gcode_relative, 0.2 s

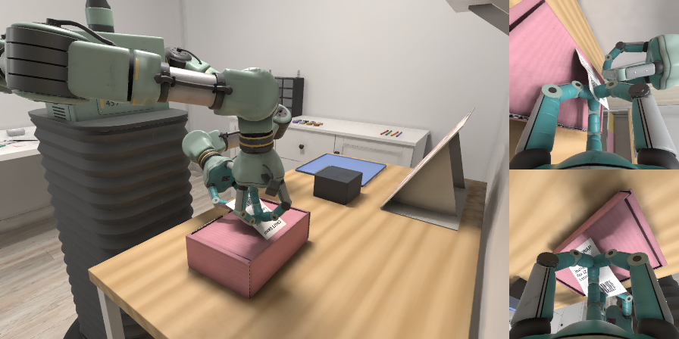R 564 -28 109, -1 10 -99, -93 -36 -3, 0, tips 0 -9 132, 7 3 133, -6 3 133. L 497 7 114, 90 -32 -30, 32 1 95, 0, tips 0 8 133, 5 -4 132, -5 -4 132. Base. Camera 862 -453 396, -56 76 -33, 80 60 1

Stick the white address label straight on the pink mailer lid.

T1 G91 G1 X-0.3 Y13.2 Z-5.1
T2 G91 G1 X-2.4 Y-0.1 Z-3.6 A-0.3 B1.9 C0.0 S19.9
